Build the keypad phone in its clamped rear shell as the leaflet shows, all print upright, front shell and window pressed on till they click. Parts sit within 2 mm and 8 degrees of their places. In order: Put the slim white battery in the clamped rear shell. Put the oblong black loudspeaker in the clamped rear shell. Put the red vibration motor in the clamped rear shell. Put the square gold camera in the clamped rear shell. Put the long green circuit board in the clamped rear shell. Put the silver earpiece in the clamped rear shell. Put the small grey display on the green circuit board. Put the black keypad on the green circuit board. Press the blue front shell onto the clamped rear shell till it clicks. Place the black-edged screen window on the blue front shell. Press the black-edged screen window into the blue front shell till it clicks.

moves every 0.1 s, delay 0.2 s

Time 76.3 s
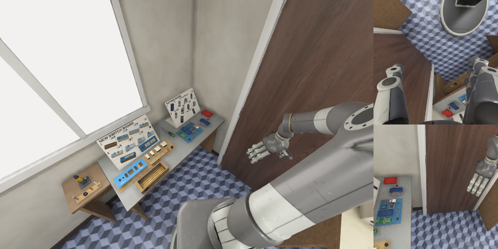C545 R618667347500600500400500495152t500408676i530590678m500590678r470590678e581537279

hold
B502500496
B508500487
B516500475
B523499462
R501501501 B530499450
B535498443
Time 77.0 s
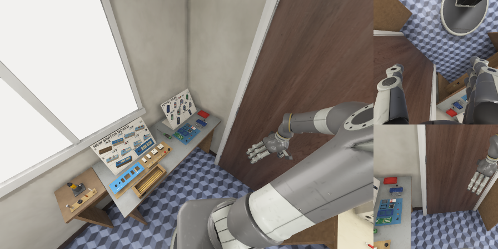C545 R618667347500600500400500495152t500408676i530590678m500590678r470590678e581537279

R501500500 B539498435
B543497431
B545497427
B545497427
B544497429
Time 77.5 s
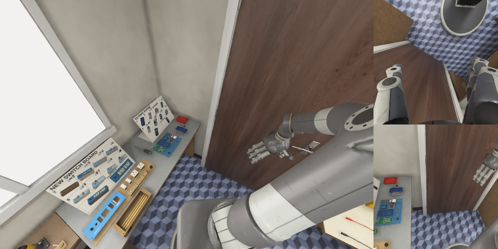C545 R619667347500600500400500495152t500408676i530590678m500590678r470590678e581537278

B542497432
B538498439
B532498448
B526498456
B520499468
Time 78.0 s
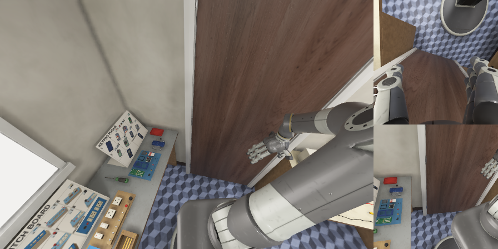C546 R619667347500600500400500495152t500408676i530590678m500590678r470590678e581537278

B513499481
R498500500 B506499493
B510499508
B524500523
R499501504 B537501537
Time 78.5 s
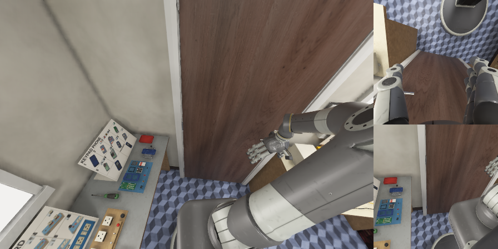C545 R618667347500600500400500495152t500408676i530590678m500590678r470590678e581537280

R498501507 B544501543
B541501540
B531501531
B515500517
R501500497
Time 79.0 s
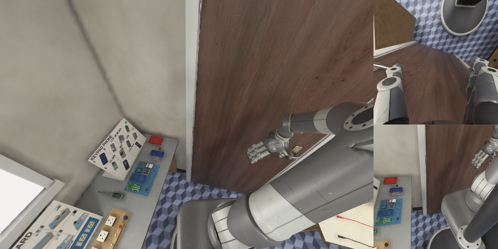C546 R618667347500600500400500495152t500408676i530590678m500590678r470590678e581537278

hold
hold
hold
hold
hold
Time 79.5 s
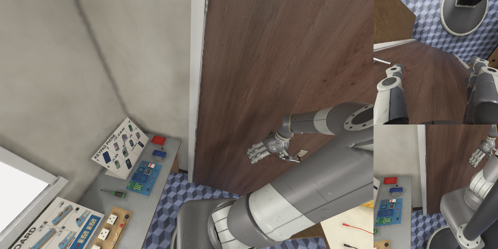C546 R618667347500600500400500495152t500408676i530590678m500590678r470590678e581537278

hold
hold
hold
hold
Ri500504498r500504498
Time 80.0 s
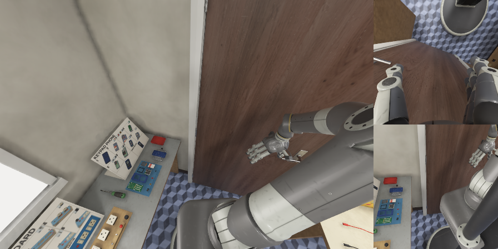C545 R618667347500600500400500495152t500408676i530590678m500590678r470590678e581537279

Ri500515493r500515493
Ri500522489r500522489
Ri500523487r500523487
Ri500518488r500518488
Ri500511491r500511491
Ri500508493r500508493
Ri500505496r500505496
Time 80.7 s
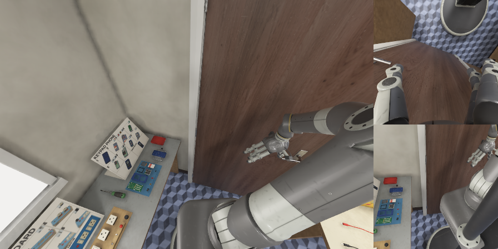C545 R618667347500600500400500495152t500407676i530617663m500590678r470617663e581537279

R499500500t500503500i500506494m500498500r500506494
R492502501500498500500t500511500m500489500
R481506502500496500500t500512500i500503497m500488500r500503497
R468510504500494500500t500511499m500489499
R457513505500492500500t500509499m500490499
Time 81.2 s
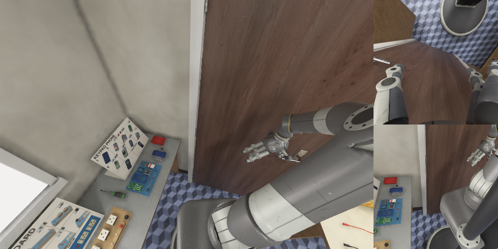C545 R614669347500600500400500492141t500416677i530624657m500581679r470624657e580537279

R452514505500491500500t500507500m500489500
R451514505500490500500t500506500m500488500
R451515506500490500500t500506500m500488500
R451515506500491500500t500507500m500488500
R451515506500490501500t500508500m500488500
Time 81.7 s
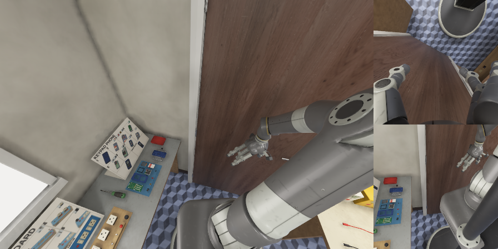C545 R591676350501600500403500477117t500426676i530625657m500566678r470625657e574535285

R450515505500490501500t500508500m500488500
R451515505500491501500t500509500m500488500
R451515506500490500500t500509500m500488500
R451515506500490500500t500510500m500488500
R450515506501490501500t500510500m500488500
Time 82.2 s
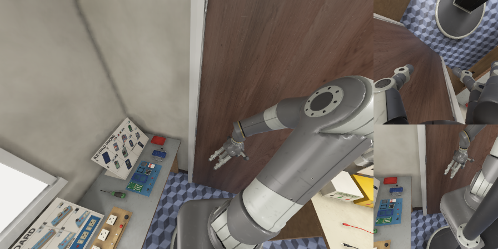C545 R561685354501600499410500457087t500437676i530625657m500547678r470625657e569537296

R451515505501490501500t500510500m500488500
R451514505500491501500t500509500m500488500
R451514506500491501500t500511500m500488500e486512527
R451514506500490500500t500511500m500488500e484513528
R451513506500490500500t500512500m500494500
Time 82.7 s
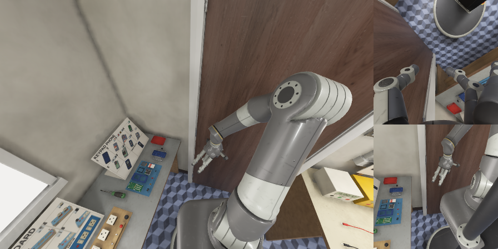C545 R536693357500600500418500443059t500449676i530625657m500531678r470625657e562542311

R450513505501490501500t500512500m500495500
R450513506501490501500t500513500m500496500
R450513506500490500500t500513499
R450513506500490500500t500513499m500498500
R451513505500490501500t500503499i500499501m500496499r500499501
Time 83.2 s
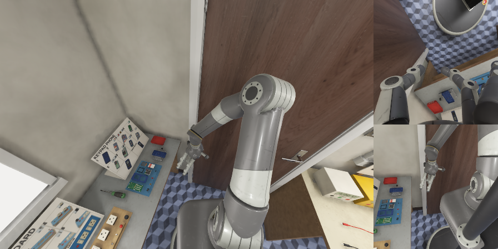C545 R508700360501600500431500428033t500465676i530625657m500521678r470625657e548551326

R451513505501491501500t500509497i500495504m500485494r500495504
R451513506501491501500t500505500i500500501m500501500r500500501
R450514506500490500500t500504500i500501499m500504501r500501499
R451514506500490500500t500502501m500508503
R451514506501490501500t500504499i500499501m500493498r500499501
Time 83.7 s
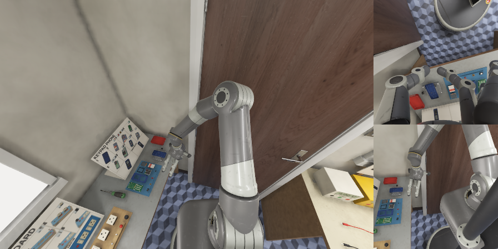C545 R480708364500600500445500416014t500476675i530622659m500514676r470622659e531562337

R451514505501490501500t500500501i500501500m500501501r500501500
R452517505500491501500t500500501
R454521506501491501500
R456525505501490500500
R458527505501490500500m500501500
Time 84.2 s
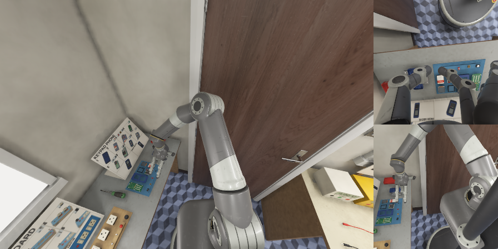C545 R452717367500600499462499407018t500477676i530625657m500518678r470625657e514578344

R458529505501493501500
R460529505501497501500
R467523504501499501500e477534501
R476516503e485524500
R487509502
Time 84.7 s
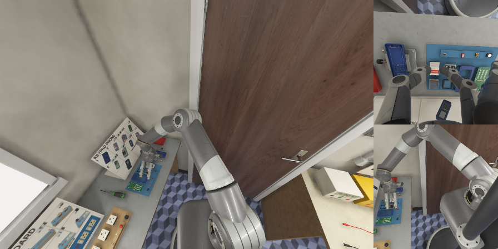C545 R429733369501600499474500403019t500477676i530625657m500520678r470625657e497599346

hold
hold
hold
hold
R502504501
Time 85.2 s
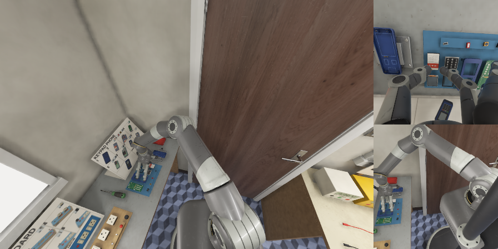C545 R424737370500600500474500403019t500477676i530625657m500520678r470625657e494602346

R505508501
R505509501
R504507501500499500500
R503506501
R502506501
